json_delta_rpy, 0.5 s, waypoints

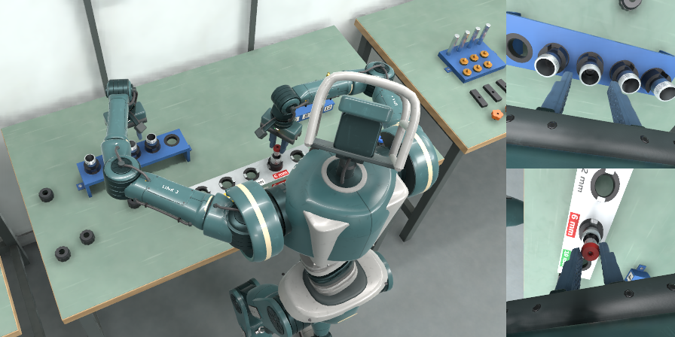R 349 -34 974, 0 0 -100, 87 50 0, 25. L 568 350 952, -1 0 -100, -1 100 0, 50. Base. Camera -480 543 2307, 49 -29 -82, -44 -90 6

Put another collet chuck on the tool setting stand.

{"right": {"position": {"x": 1.8, "y": -0.9, "z": -6.0}, "rotation": {"roll": 0.0, "pitch": 0.0, "yaw": 0.1}, "grip": 0.15}, "left": {"position": {"x": -0.9, "y": -1.8, "z": -22.0}, "rotation": {"roll": 0.2, "pitch": -0.2, "yaw": 0.1}}, "base": {"forward": -0.1, "left": -0.2, "turn_left": 0.0}}
